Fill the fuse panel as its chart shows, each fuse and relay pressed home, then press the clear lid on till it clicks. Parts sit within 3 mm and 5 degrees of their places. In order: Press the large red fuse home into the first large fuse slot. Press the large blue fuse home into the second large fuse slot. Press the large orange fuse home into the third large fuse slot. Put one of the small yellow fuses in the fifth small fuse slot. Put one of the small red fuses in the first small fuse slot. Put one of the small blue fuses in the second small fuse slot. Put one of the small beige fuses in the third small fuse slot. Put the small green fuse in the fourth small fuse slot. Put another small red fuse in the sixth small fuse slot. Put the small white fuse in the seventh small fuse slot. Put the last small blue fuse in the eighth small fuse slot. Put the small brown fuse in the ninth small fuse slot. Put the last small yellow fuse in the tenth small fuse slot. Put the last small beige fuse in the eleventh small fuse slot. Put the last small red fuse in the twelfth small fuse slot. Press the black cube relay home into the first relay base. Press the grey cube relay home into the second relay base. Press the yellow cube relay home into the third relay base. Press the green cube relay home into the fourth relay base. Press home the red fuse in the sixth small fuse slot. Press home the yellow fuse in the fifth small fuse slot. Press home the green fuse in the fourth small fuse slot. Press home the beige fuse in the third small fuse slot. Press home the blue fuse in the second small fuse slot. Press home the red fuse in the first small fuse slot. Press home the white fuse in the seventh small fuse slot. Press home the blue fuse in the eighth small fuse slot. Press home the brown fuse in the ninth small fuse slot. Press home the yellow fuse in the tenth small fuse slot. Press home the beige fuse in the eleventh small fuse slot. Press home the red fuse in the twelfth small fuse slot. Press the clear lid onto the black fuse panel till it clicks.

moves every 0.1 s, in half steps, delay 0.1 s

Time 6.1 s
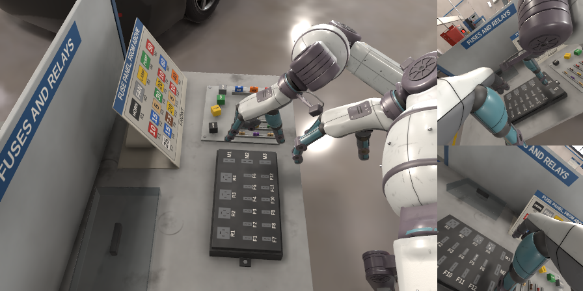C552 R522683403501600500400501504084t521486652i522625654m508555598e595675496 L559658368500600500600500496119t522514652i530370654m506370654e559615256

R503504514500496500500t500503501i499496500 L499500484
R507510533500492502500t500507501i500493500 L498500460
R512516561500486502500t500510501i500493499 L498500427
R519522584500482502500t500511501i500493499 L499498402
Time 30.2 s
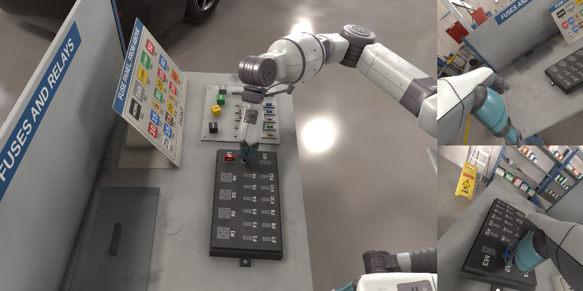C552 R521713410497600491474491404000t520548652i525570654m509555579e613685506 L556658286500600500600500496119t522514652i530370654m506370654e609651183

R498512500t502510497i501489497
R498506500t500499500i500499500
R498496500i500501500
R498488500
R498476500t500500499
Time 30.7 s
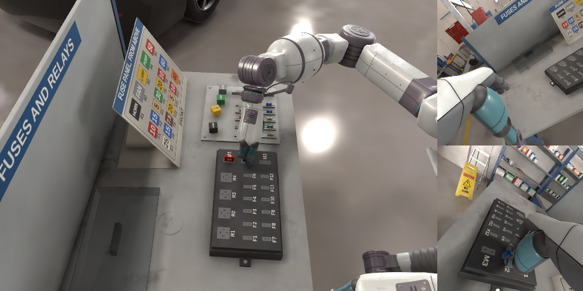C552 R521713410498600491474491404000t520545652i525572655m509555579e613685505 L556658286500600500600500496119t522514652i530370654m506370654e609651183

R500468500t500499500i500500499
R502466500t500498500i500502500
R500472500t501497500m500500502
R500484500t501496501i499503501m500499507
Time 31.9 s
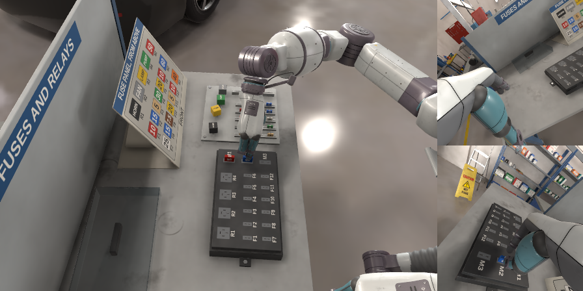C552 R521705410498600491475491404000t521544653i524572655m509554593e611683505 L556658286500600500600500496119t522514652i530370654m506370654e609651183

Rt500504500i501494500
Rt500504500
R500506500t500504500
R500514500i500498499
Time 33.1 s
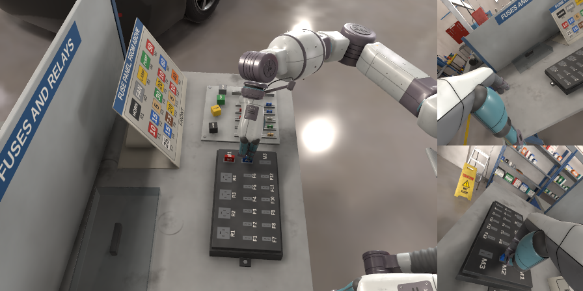C552 R521709409497600491474490404000t521548653i525562654m509554586e612683505 L557658285500600500600500496119t522514652i530370654m506370654e609651183

Ri501494498m500500502
Ri501495498
R500522502t501504499i500500499m500500503
R500516502t501497499i498513502m500500504
R498510502t501491499i498516501m500500505
R498504502i498519501m500500504
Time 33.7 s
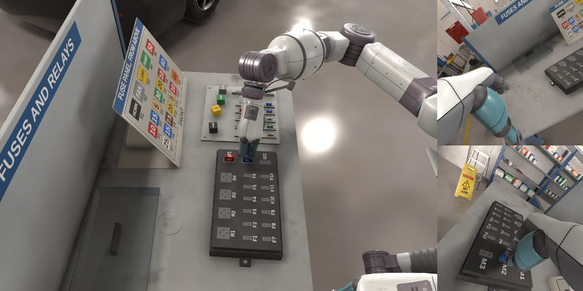C552 R521709409497600491474490404000t520545654i525562654m509554589e612683505 L556658286500600500600500496119t522514652i530370654m506370654e609651183

R500494502i497520499
R500478500i499511499
R501468506i500501500
R500470512500502500500i500496500
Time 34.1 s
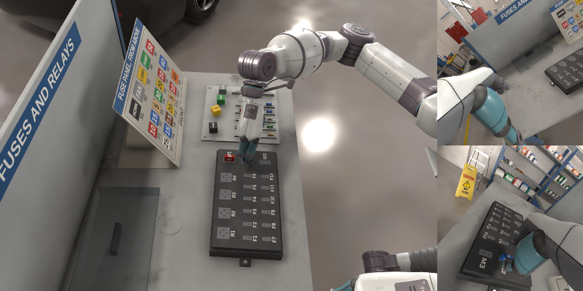C552 R521708410498600491474491404010t521538653i523583654m509554593e612683505 L556658286500600500600500496119t522514652i530370654m506370654e609651183

R502480520500504500500
R501490524500506500500i500498500
R502498530500506500500
R502500532500506500500
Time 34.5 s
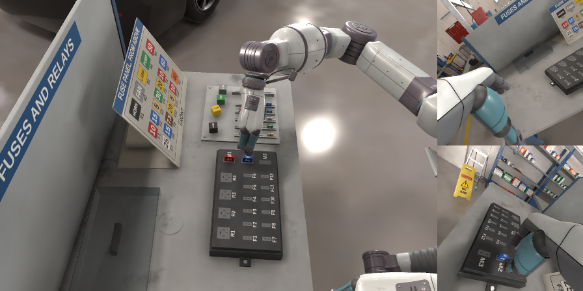C552 R521703414497600491472491405009t521537653i523579655m509554593e615682507 L556658286500600500600500496119t522514652i530370654m506370654e609651183

R503500534500506500500
R504500540500506500500
R503500558500510500500e540488515
R505502578500514500500e555486520
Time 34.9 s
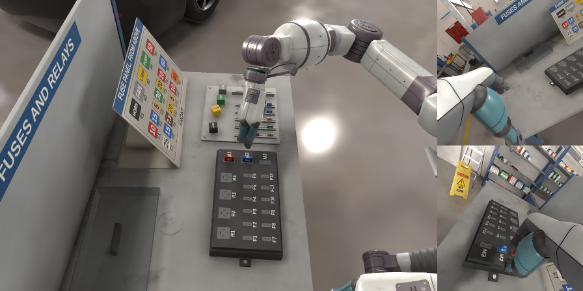C552 R522703421497600491468491406009t521537653i523579655m509554593e621681509 L556658286500600500600500496119t522514652i530370654m506370654e609651183

R508500600500520500500e570484523
R508502613500522500500e571488520
R507498619500522500500e575486520
R509502618502522500500
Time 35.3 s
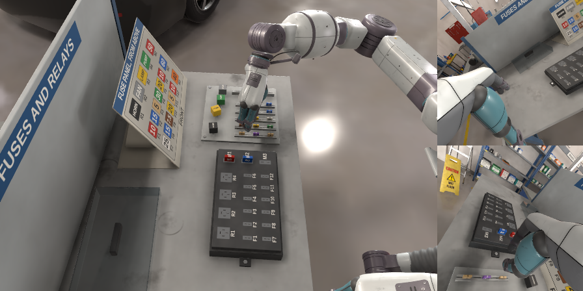C552 R524703442496600491455490411009t521537653i523579655m509554593e636678513 L556658286500600500600500496119t522514652i530370654m506370654e609651183

R509502618502522500500
R509500618502522500500
R509500618500522500500
R509500618500522500500
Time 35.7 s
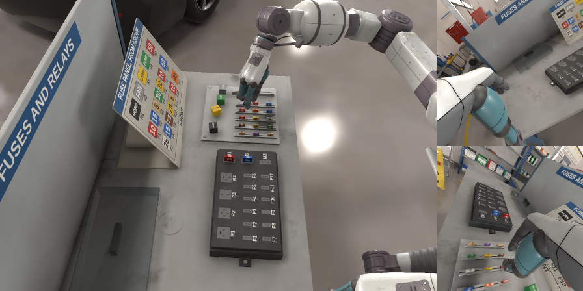C552 R525703462495600492444490418009t521537653i523579655m509554593e645676515 L556658286500600500600500496119t522514652i530370654m506370654e609651183

R508500613502520500500
R506502603502520500500
R505504585502516500500
R505510568502514500500
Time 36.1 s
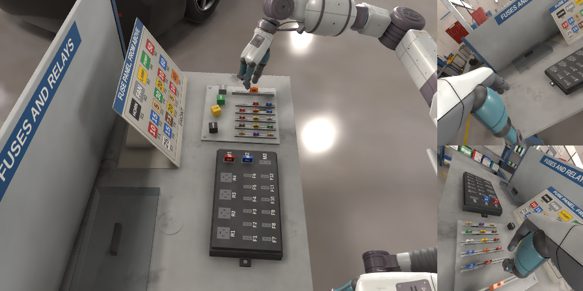C552 R527703487494600493431490428009t521537653i523579655m509554593e655674516 L556658286500600500600500496119t522514652i530370654m506370654e609651183

R505518546502510500500
R502524530
R500518512
R499508504
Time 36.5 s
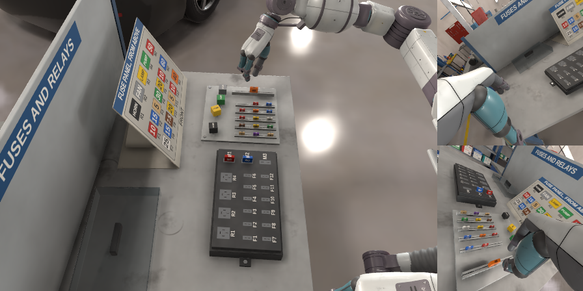C552 R528707496493600493427491432009t521537653i523579655m509554593e658673516 L556658286500600500600500496119t522514652i530370654m506370654e609651183

hold
hold
hold
R504506497500486500500
R507512495500468500500
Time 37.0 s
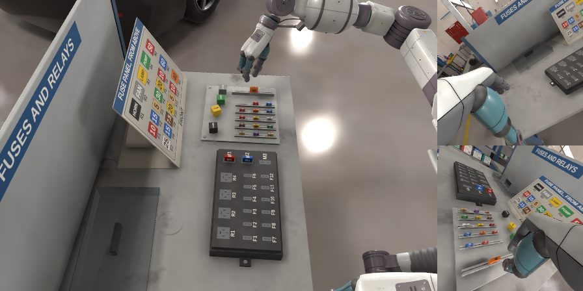C552 R528707496493600494427491432009t521537653i523579655m509554593e658673516 L556658286500600500600500496119t522514652i530370654m506370654e609651183

R510518490500448500500
R514522489500436498500
R514526489500438498500e442516495
R511530492500450498500e452508495
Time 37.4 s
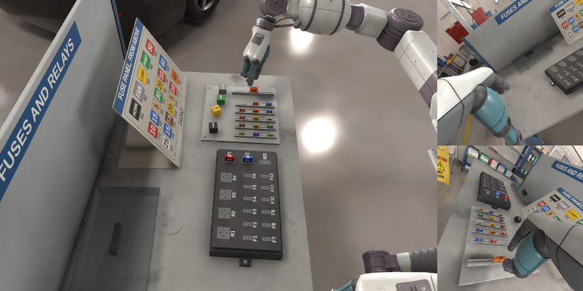C552 R531711494495600492457491410009t521537653i523579655m509554593e648677515 L556658286500600500600500496119t522514652i530370654m506370654e609651183

R505532495500470498500e471504496
R504534497e489506498
R502524500e496508499
Re500504500
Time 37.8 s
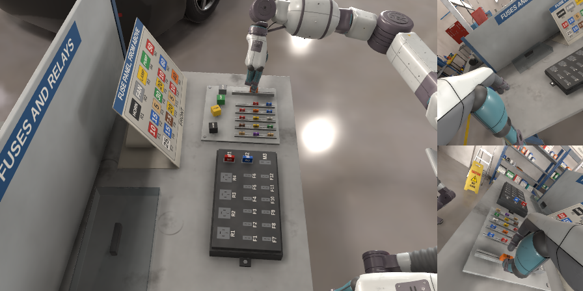C552 R532718493497600491474490404009t521537653i523579655m509554593e645678515 L556658286500600500600500496119t522514652i530370654m506370654e609651183

R500500500
hold
hold
Rt500502500i500497500
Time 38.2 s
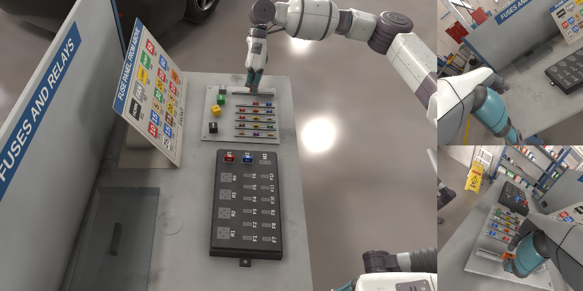C552 R532718493498600491474490404009t521537653i523579655m509554593e645678515 L556658286500600500600500496119t522514652i530370654m506370654e609651183

Rt500503500i501496500
Ri501495500
Rt500503500i501495500
Rt500503500i500496500
Ri500495500
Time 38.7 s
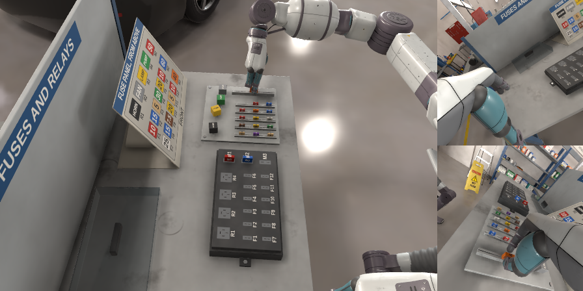C552 R532718493498600491474490404003t522541653i524573655m509554593e645678515 L556658286500600500600500496119t522514652i530370654m506370654e609651183

Rt499503500i500495500
Rt500503500i501495500
Rt500499501i500499500
Rt501504499i501494498m500500499
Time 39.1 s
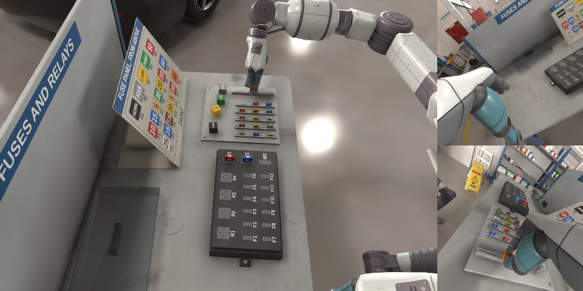C552 R532718493498600491474490404000t521543653i524569656m509554593e645678515 L556658286500600500600500496119t522514652i530370654m506370654e609651183

Rt501510497i502489496m500500496
Rt502515495i503486495
R500492500i502487495m500500496
R500476500t501515496i502485495m500500496
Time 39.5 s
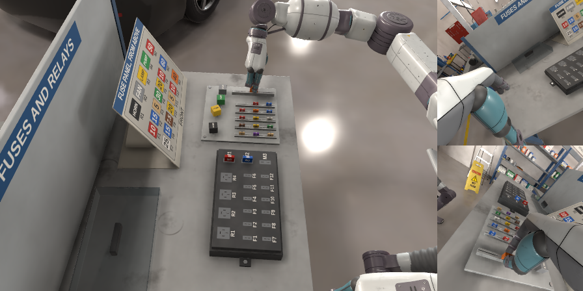C552 R532718493498600491474490404000t522544653i525568655m509554589e645678515 L556658286500600500600500496119t522514652i530370654m506370654e609651183

R500454498m500500496
R500434498m500500496
R499424484t502514495m500500496
R500428461
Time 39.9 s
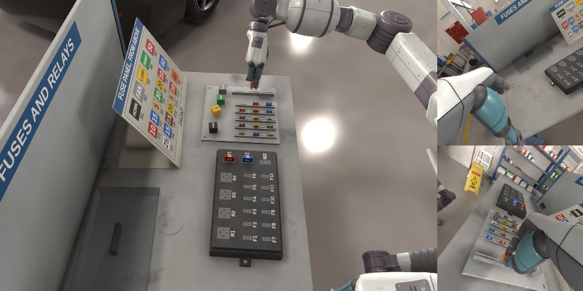C552 R532710493497600491474490404000t521544653i525568655m509554585e644677515 L556658286500600500600500496119t522514652i530370654m506370654e609651183

R500450431m500500496
R502474406
R504492389
R505498383m500501498
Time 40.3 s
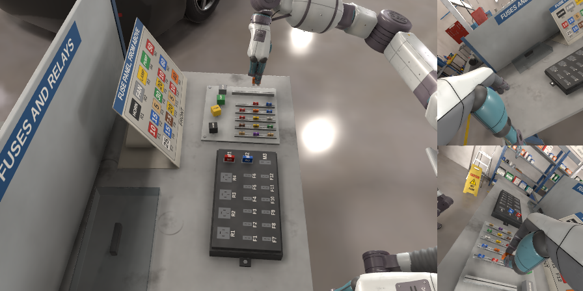C552 R532699478498600491474491404000t521544653i525567655m509554580e642677514 L556658286500600500600500496119t522514652i530370654m506370654e609651183

R505500381e492496500
R505500381
R505500383
R505500381
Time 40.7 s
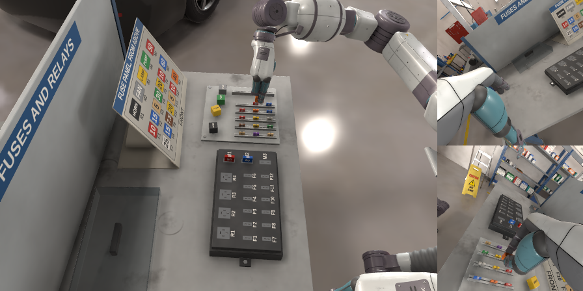C552 R533699457498600492474492404000t521544653i525567655m509555578e640676514 L556658286500600500600500496119t522514652i530370654m506370654e609651183

R503500381
R503500381
R504500385e459502490
R505500391
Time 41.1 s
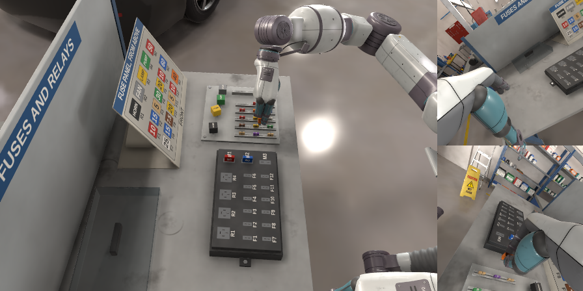C552 R533699434498600492474492404000t521544653i525567655m509555578e632678512 L556658286500600500600500496119t522514652i530370654m506370654e609651183

R504500405
R503506422
R501516443
R503532463498500502500
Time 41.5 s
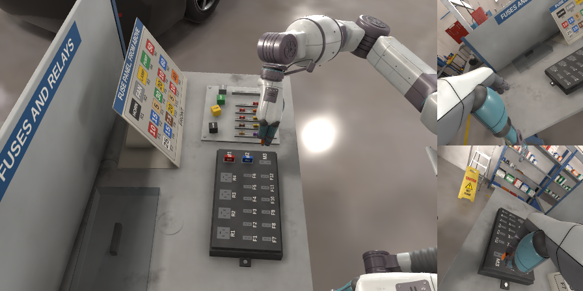C552 R534699414498600492474492404000t521544653i525567655m509555578e623679510 L556658286500600500600500496119t522514652i530370654m506370654e609651183

R502540477
R502536491
R500524498
hold
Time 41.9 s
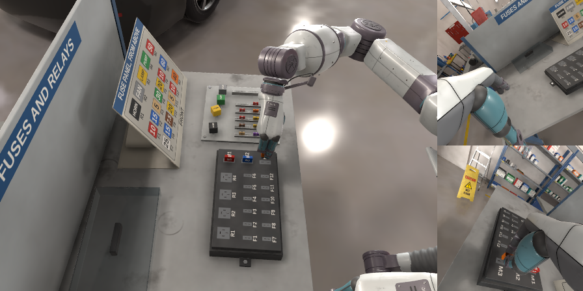C552 R534706409498600491474491404000t521544653i525567655m509555578e621681509 L556658286500600500600500496119t522514652i530370654m506370654e609651183

Rt503515495
hold
hold
R502504498500504500500
